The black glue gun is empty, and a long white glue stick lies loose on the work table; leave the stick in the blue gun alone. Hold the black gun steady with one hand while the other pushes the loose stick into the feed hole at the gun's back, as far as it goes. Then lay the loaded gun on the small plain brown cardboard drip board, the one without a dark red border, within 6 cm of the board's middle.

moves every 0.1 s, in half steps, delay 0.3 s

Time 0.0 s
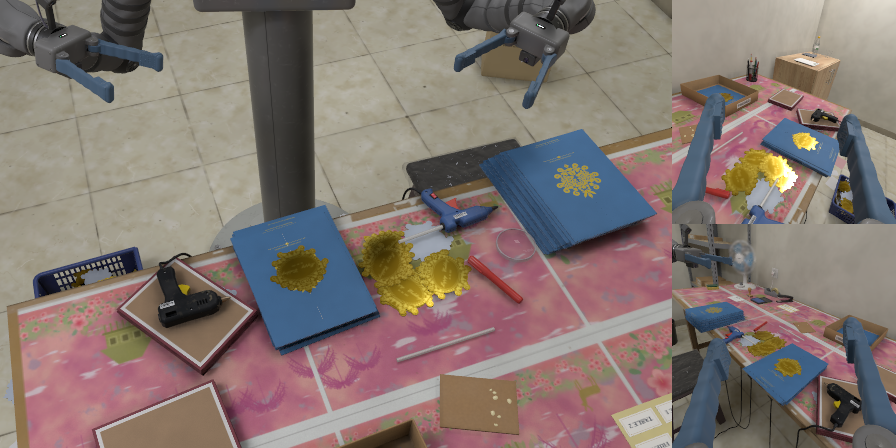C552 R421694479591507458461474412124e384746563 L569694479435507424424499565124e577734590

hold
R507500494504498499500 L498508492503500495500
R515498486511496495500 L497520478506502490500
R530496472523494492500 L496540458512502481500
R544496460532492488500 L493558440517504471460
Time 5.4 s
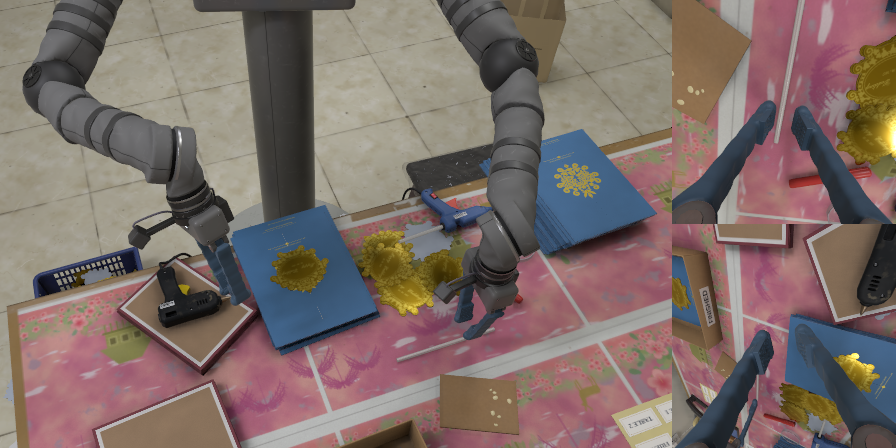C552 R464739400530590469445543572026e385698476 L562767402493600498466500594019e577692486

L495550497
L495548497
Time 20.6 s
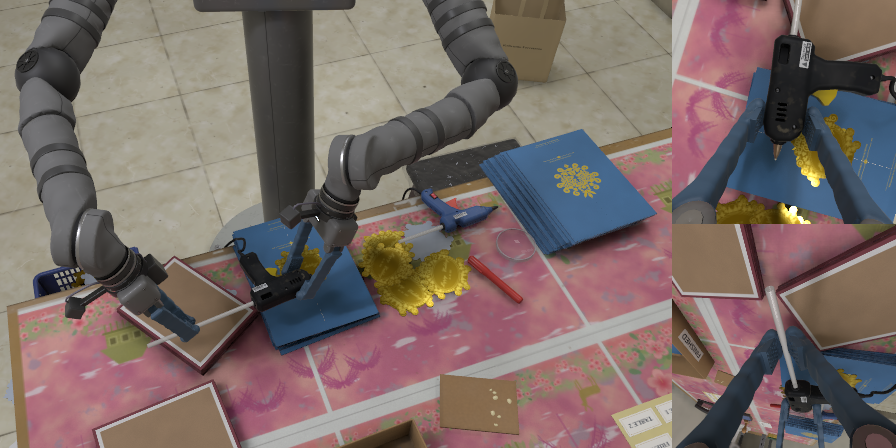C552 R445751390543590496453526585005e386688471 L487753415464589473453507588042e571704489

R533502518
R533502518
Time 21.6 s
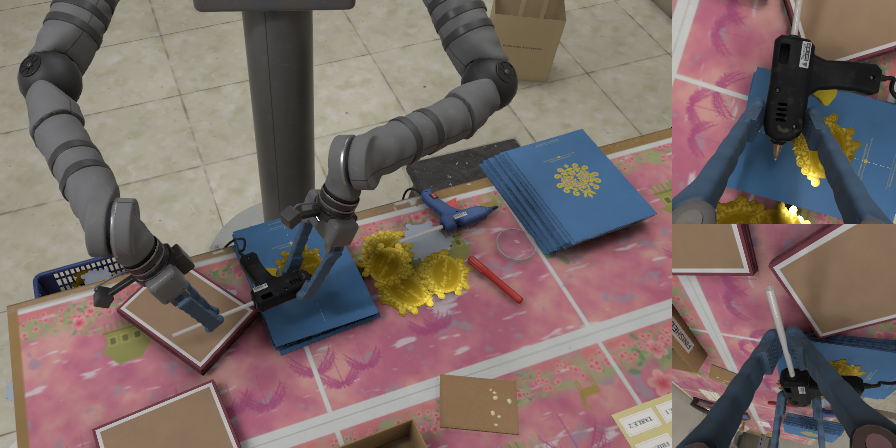C552 R454752396543590495454526585005e386691472 L487753415464589473453507588042e572704489

hold
hold
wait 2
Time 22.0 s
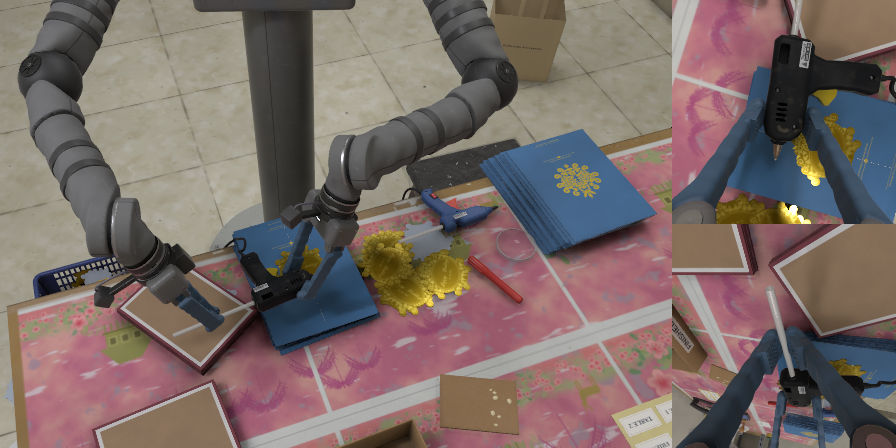C552 R454752396543590495454526585005e386691472 L488753415464589473453507588042e572704489

hold
R500496500
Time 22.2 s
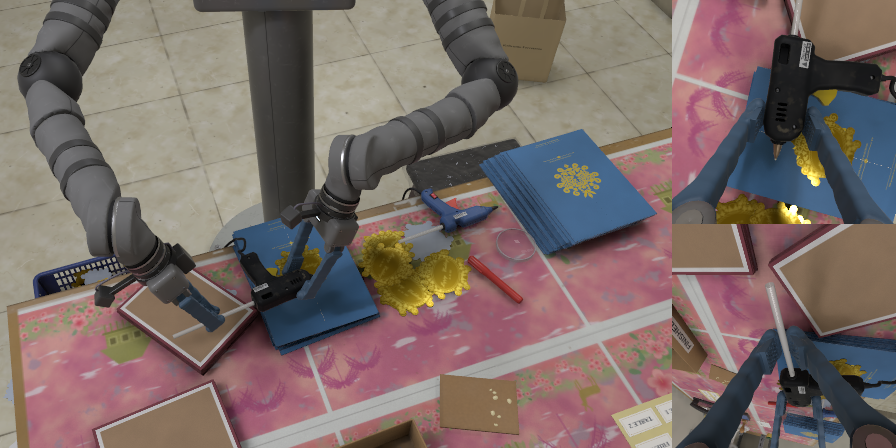C552 R454752396543590495454526585017e386691472 L487753415464589473453507588042e572704489

R492484500
R482466500 L504500499
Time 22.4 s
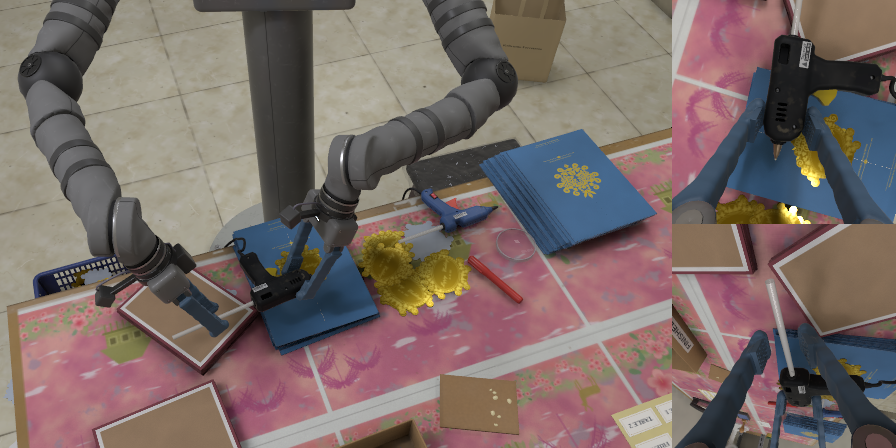C552 R454752396543590495454526585032e386691472 L487753415464589473453507588042e571704489

R466440504 L520500491500494500500
R451424508e454470507 L543500481500486502500
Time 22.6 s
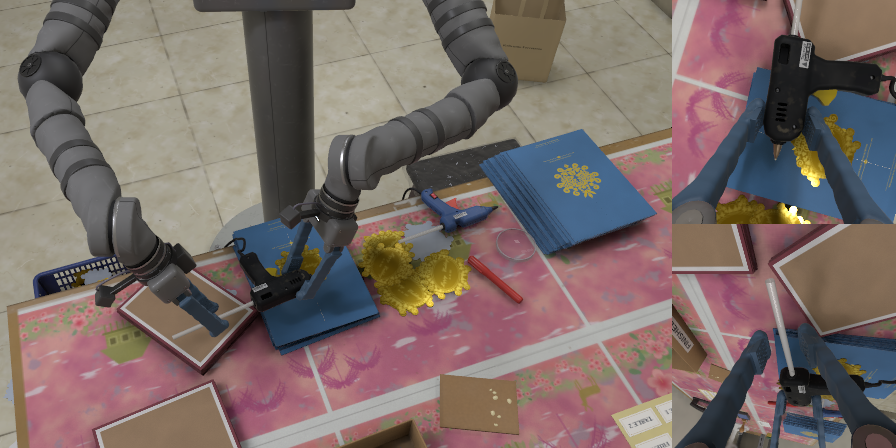C552 R454752396543590496454526585032e386691472 L487753415464589473453507588042e571704489

R431424513 L576502467502476501500
R418438516 L600504456502470501500e532502519
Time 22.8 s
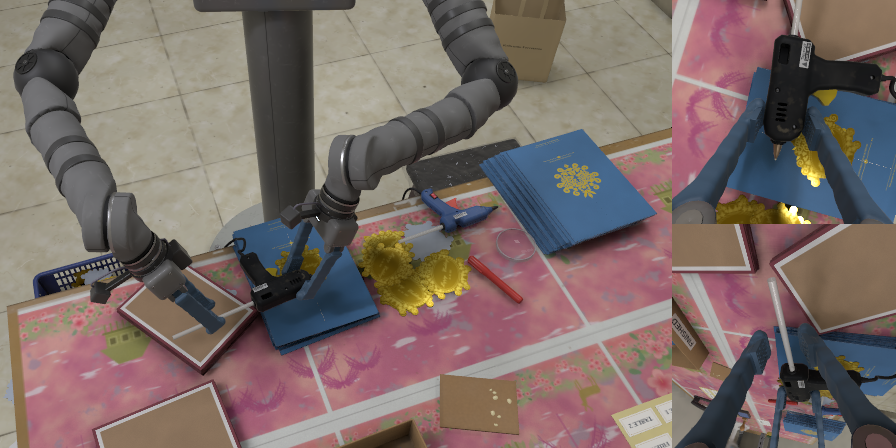C552 R453749396543590495454526585032e385689472 L487753415464589473453507588042e571704489

R422458517 L617506448504466501500
R438472515 L621506447502464501500
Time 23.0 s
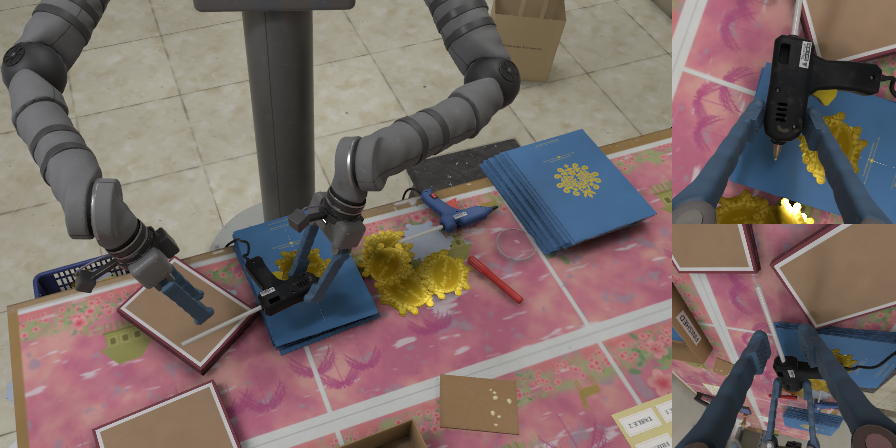C552 R448741397543590495454527585032e381687473 L492753413465589471448507585042e573704490

R464486511 L624506444502462501500
L622506445502462501500
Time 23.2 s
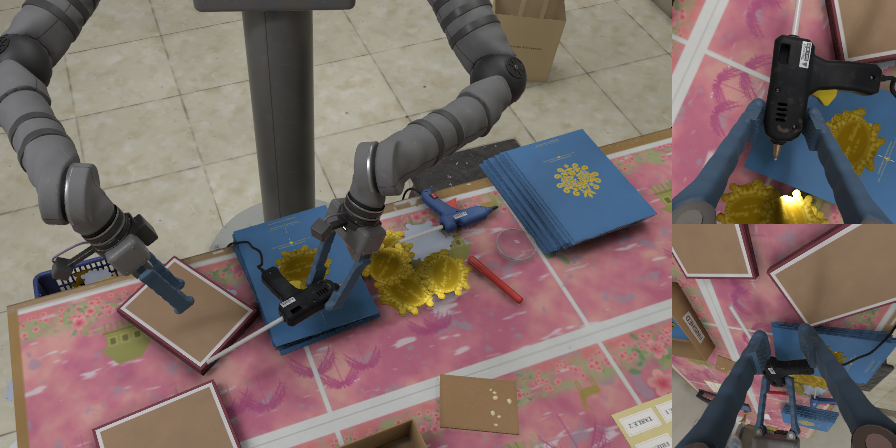C552 R440736398543590495454527585032e375684474 L501754409468589469440506580042e576703492

L622506445502462500500
L623506447502462500500
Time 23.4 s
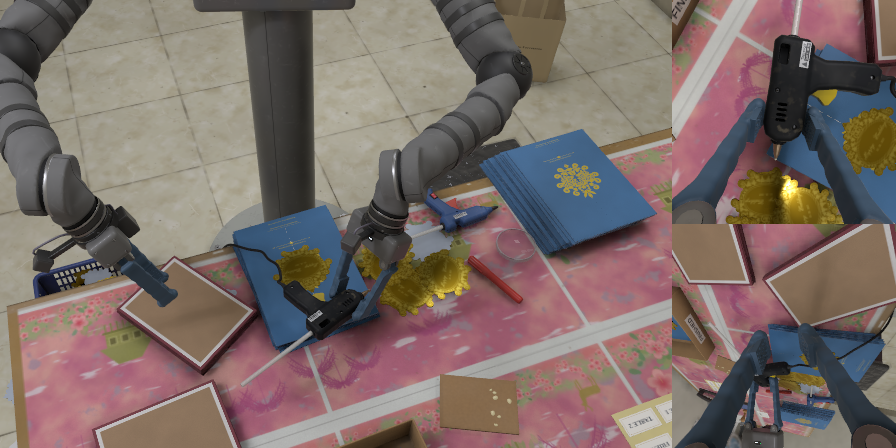C552 R435734399543590495454527585032e370683476 L512754404470590467432505573042e578703493

L623504447502462500500
L625504446502462501500
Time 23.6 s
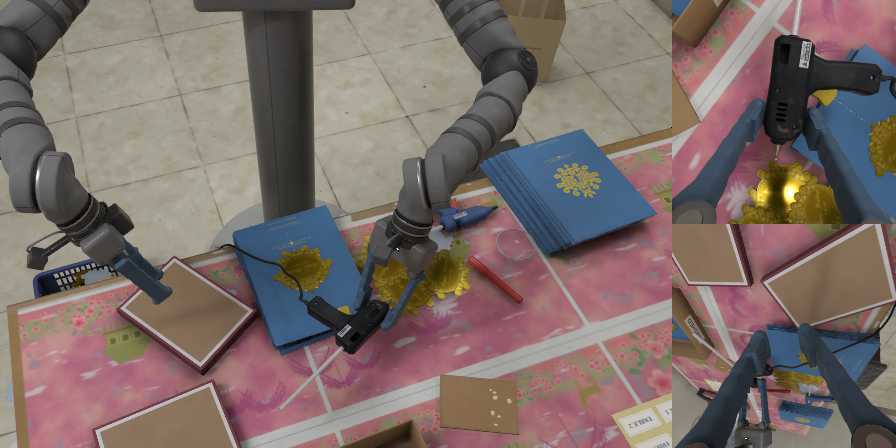C552 R434733400543590495454527585032e369683477 L523755399474590465424503565042e581702494

L623504447502462501500e496488491
L623504447502462501500
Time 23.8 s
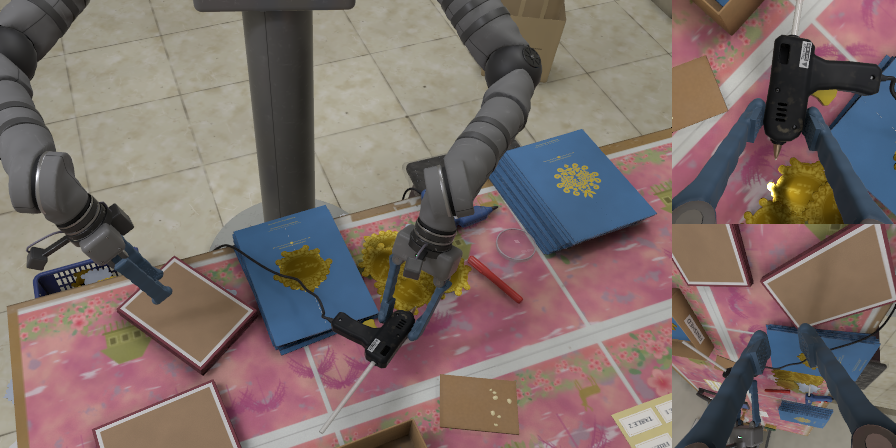C552 R434733400543590495454526585032e369683477 L533756395478590463417503556042e582701495

L619506448502462500500
L615510451502464500500
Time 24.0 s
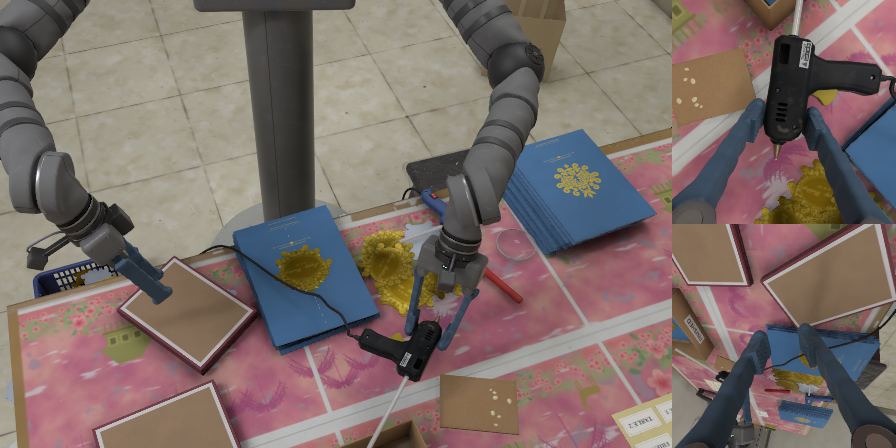C552 R434733400543590495454526585032e369683477 L544756390482591462411502546042e583700494

L595520460502470500500e479474472
L571536470500478500500e475482475
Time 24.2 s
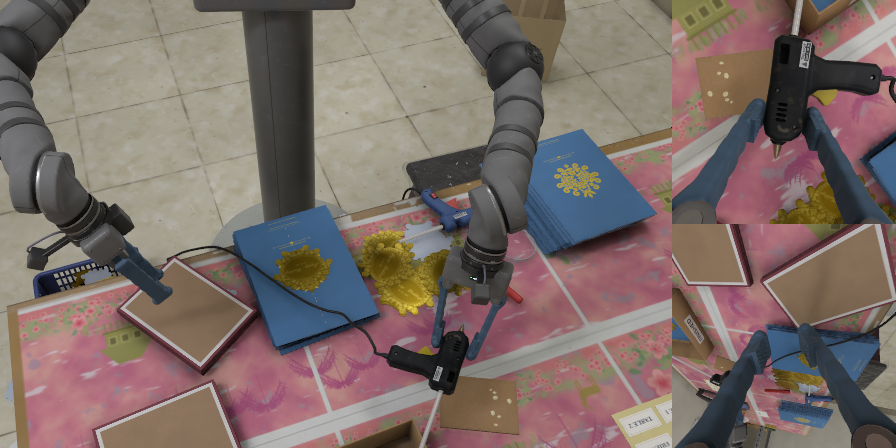C552 R434733400543590495454526585032e369683477 L555757385486591461406500535042e582699493

L541552482500486498500
L516564492
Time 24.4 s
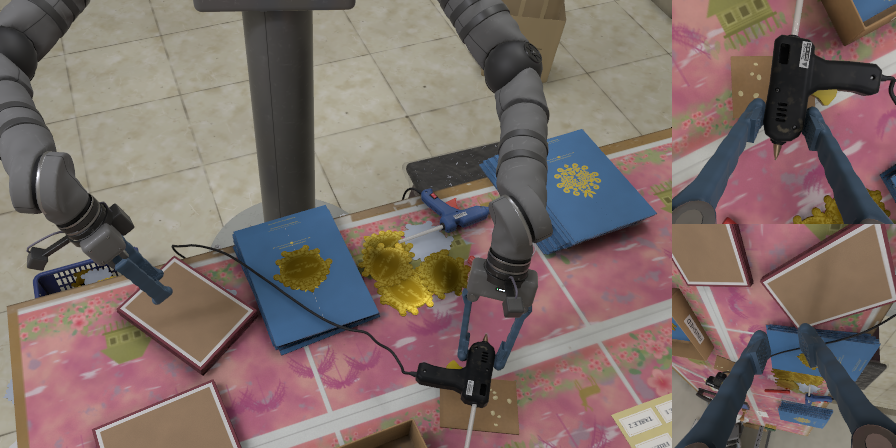C552 R434733400543590495454526585032e369683477 L565758381490591461403500525042e581696491

L502564500
L498556500
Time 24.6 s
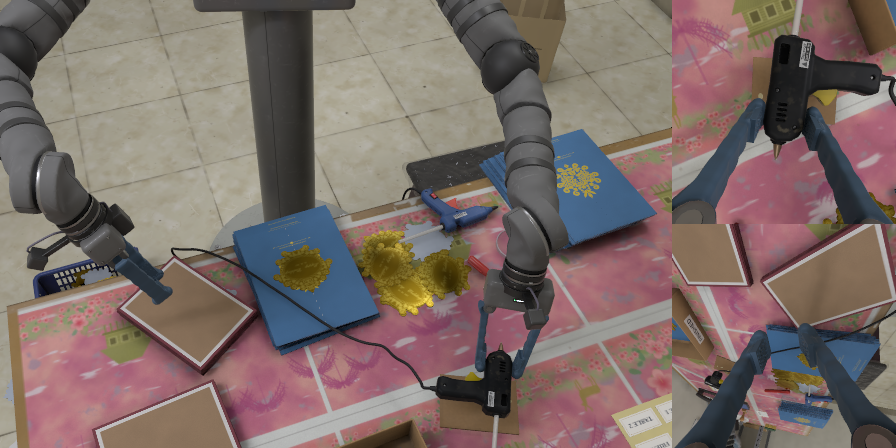C552 R434733400543590495454526585032e369683477 L571761379492592461402500519042e578694488

L500538500
L500522500
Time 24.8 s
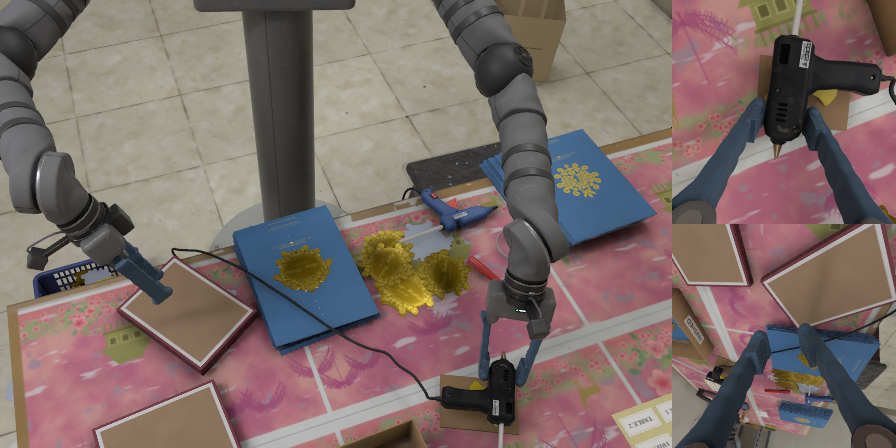C552 R434733400543590495454526585032e369683477 L572767378493592461401500517042e576695487

L500510500
hold
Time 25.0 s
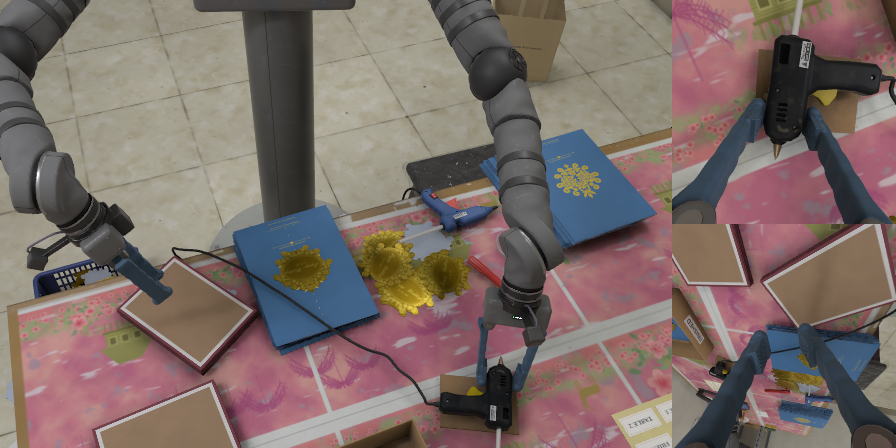C552 R434733400543590495454526585032e369683477 L572772378493592461401500517042e573697486

hold
hold
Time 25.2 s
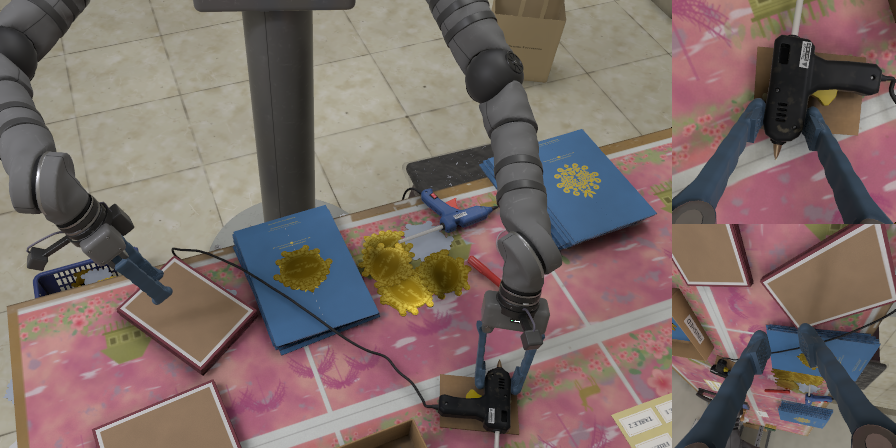C552 R434733400543590495454526585032e369683477 L572774378493592461401500517042e572697486

L500500500500500500515
hold
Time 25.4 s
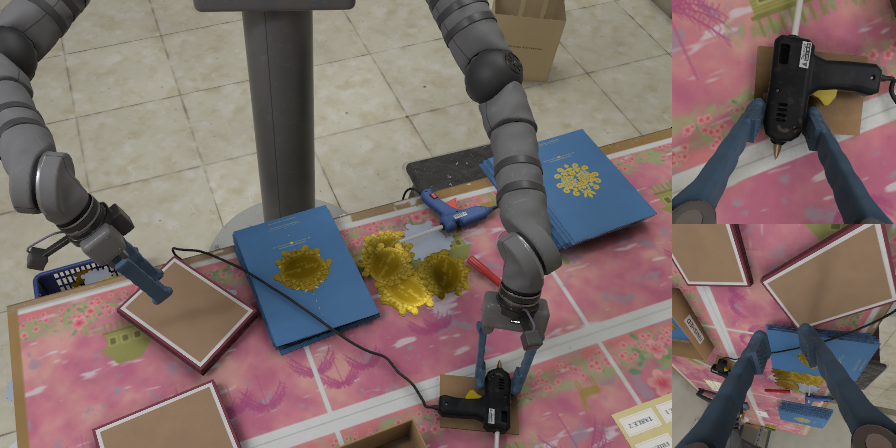C552 R434733400543590495454526585032e369683477 L572774378493592461401500517042e572697486

hold
hold
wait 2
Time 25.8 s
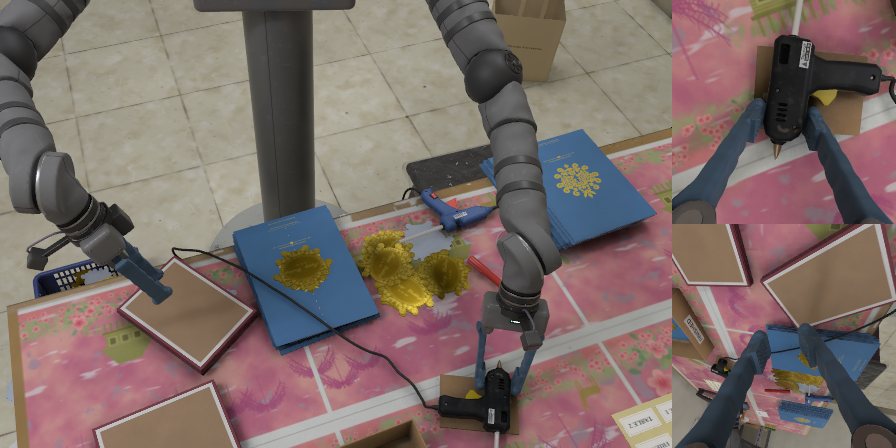C552 R434733400543590495454526585032e369683477 L572774378493592461401500517042e572697486

L500498500
L500488502
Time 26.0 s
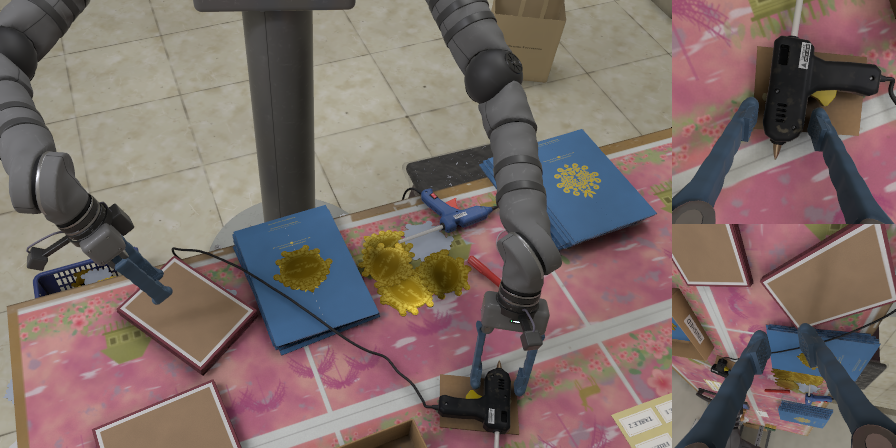C552 R434733400543590495454526585032e369683477 L572774378493592461401500517057e572697486

L501476506
L503456514
L503438520
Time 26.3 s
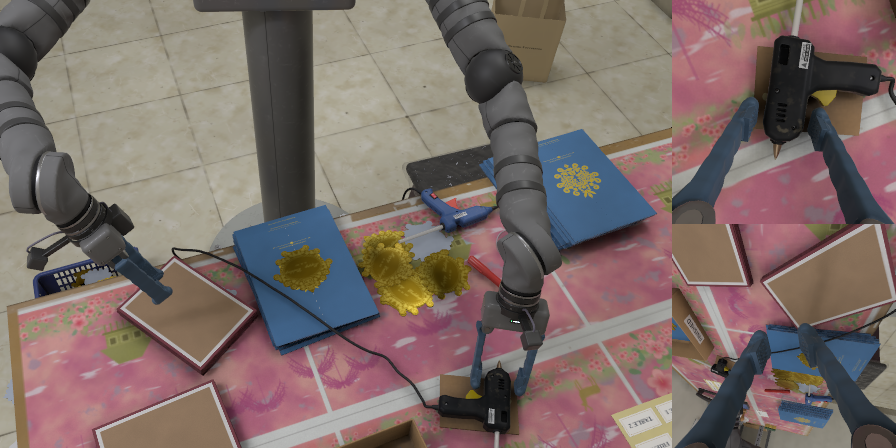C552 R434733400543590495454526585032e369683477 L572774378493592460401500517057e572697486

L504420526
L506408532
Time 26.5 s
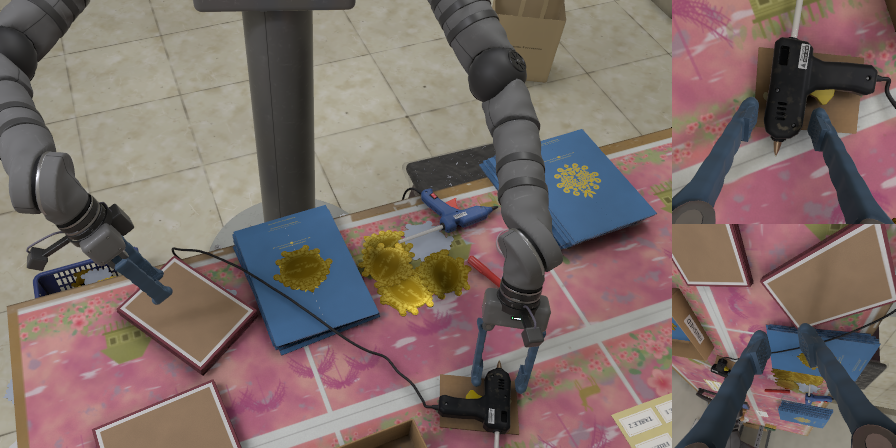C552 R434733400543590495454526585032e369683477 L573771379494592460401501517057e573697486

L507402535
L507402537e557472531
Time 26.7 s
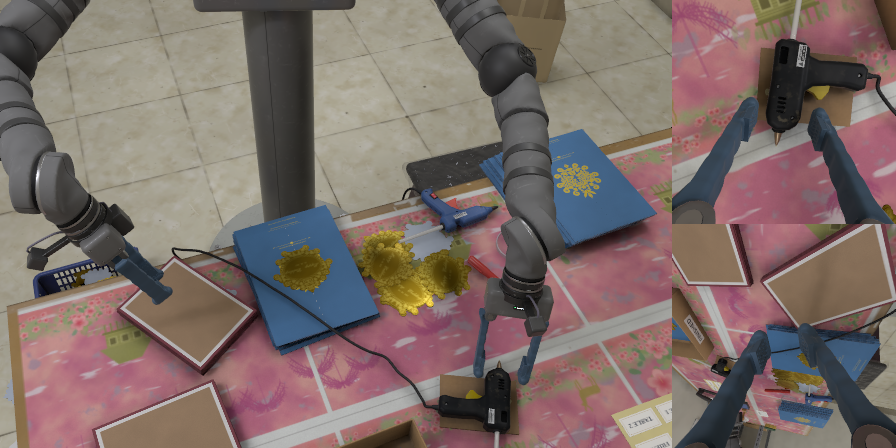C552 R434733400543590495454526585032e369683477 L573767380494592460401501517057e578697489

L504418532
L504438524
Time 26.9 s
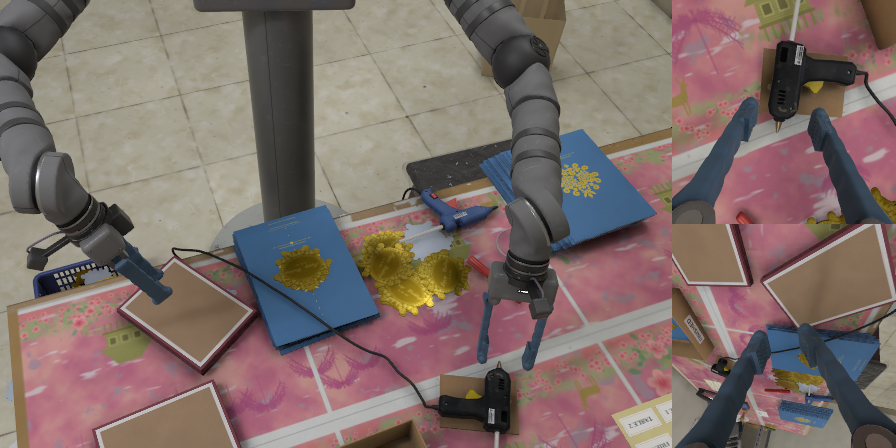C552 R434733400543590495454526585032e369683477 L573757383494591460401501517057e584695492

L501464514
hold
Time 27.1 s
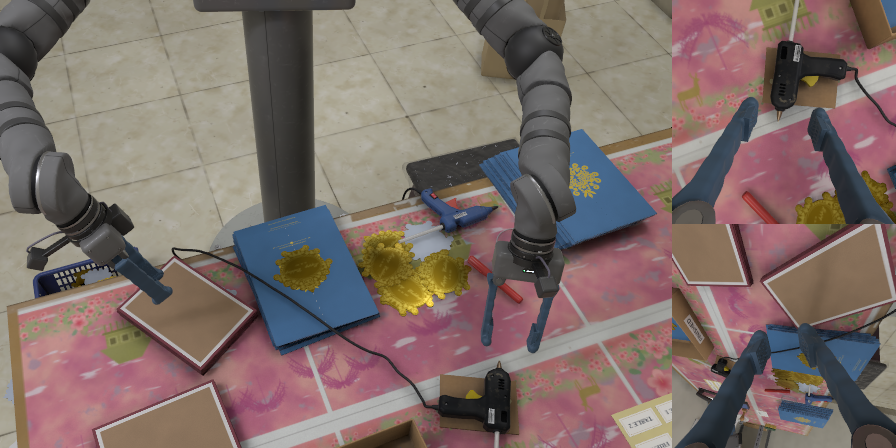C552 R434733400543590495454526585032e369683477 L574749387494591460401501517057e589692495

hold
hold
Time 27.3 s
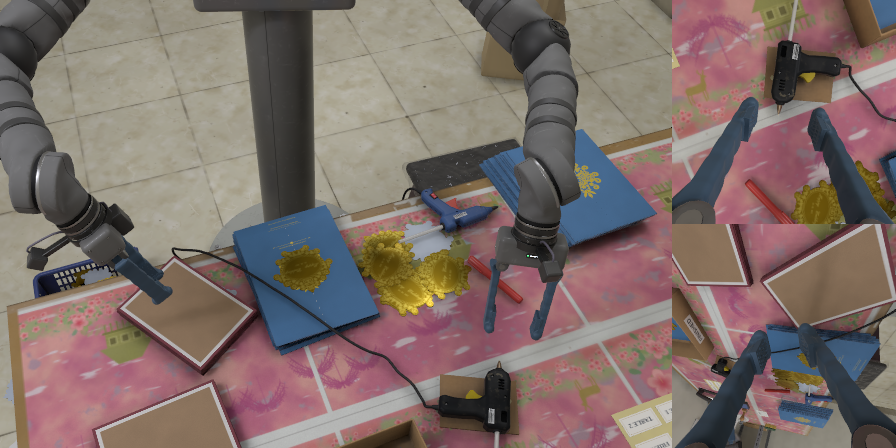C552 R434733400543590495454526585032e369683477 L574744388494591460401501517057e592690497

hold
hold
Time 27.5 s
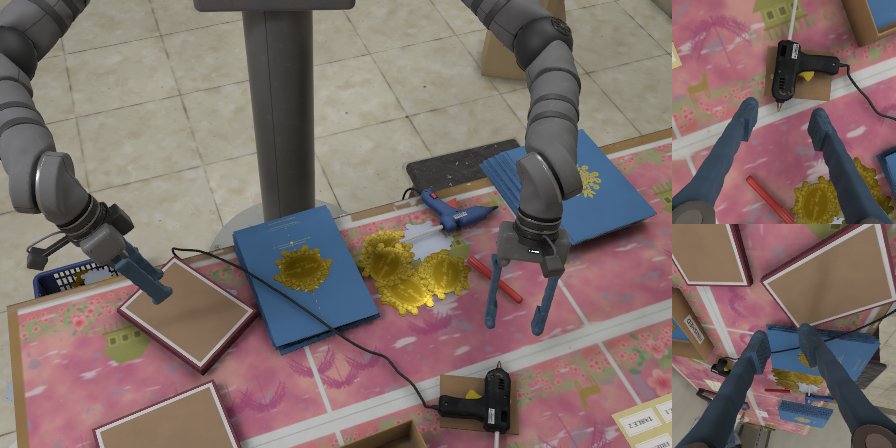C552 R434733400543590495454526585032e369683477 L574742389494592460401501517057e593689497

hold
hold
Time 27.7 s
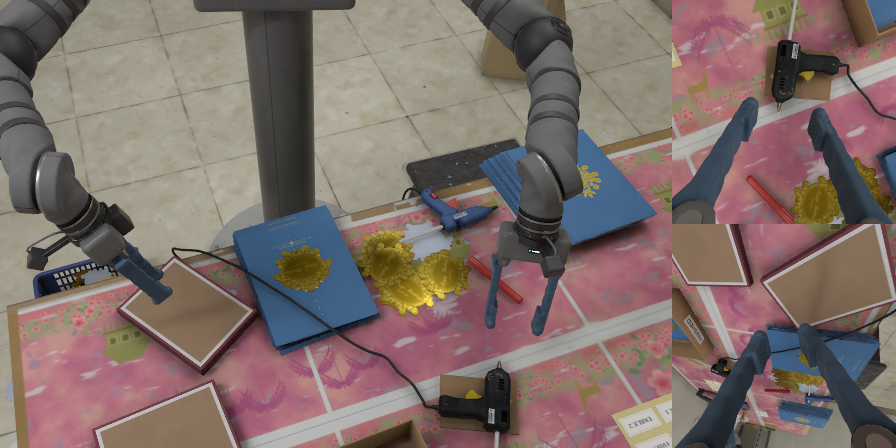C552 R434733400543590495454526585032e369683477 L574742389494592460401500517057e593689497

hold
hold
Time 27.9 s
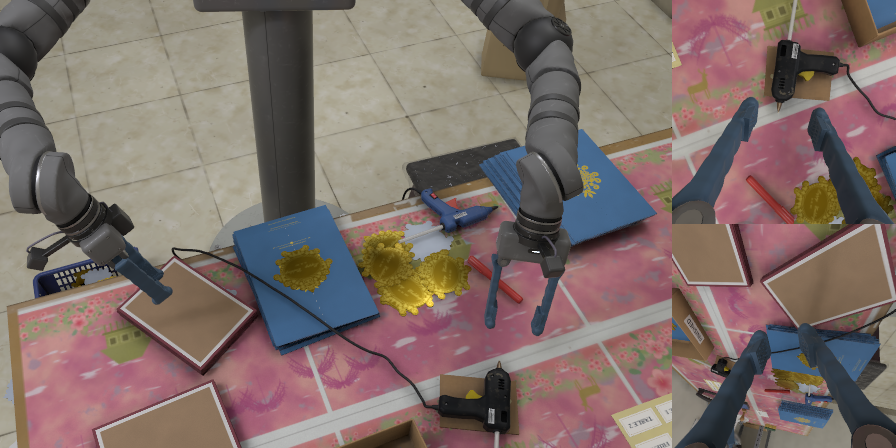C552 R434733400543590495454526585032e369683477 L574742389493592461401500517057e593689497

hold
hold
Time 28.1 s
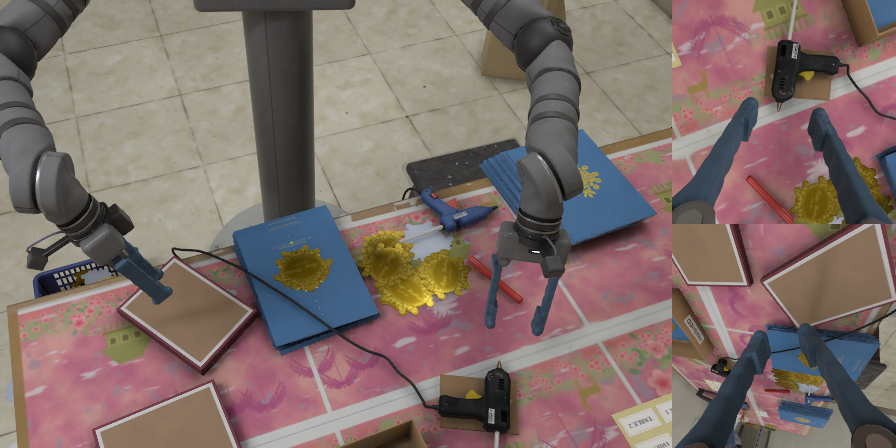C552 R434733400543590495454526585032e369683477 L574742389493592461401500517057e593689497

done
